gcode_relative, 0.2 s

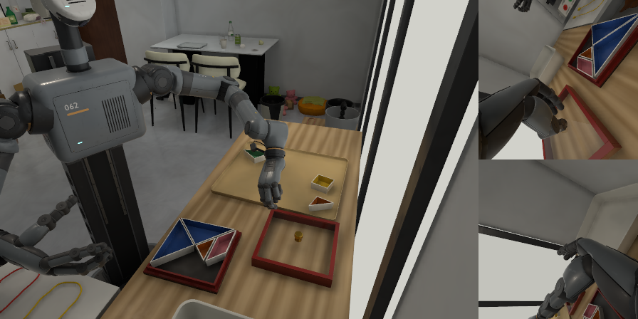R 551 -195 373, 4 98 17, 92 3 -39, 96, tips 17 -13 122, 29 106 123, 6 107 125, -18 107 121. L 543 319 124, 31 5 -95, -39 92 -8, 17, tips 17 -30 123, 25 -64 125, 6 -64 124, -13 -41 66. Base. Camera 1044 -255 766, -64 56 -54, 67 74 -2

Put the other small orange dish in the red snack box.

T2 G91 G1 X12.4 Y43.6 Z-0.3 A-0.8 B0.5 C7.0 S17.8
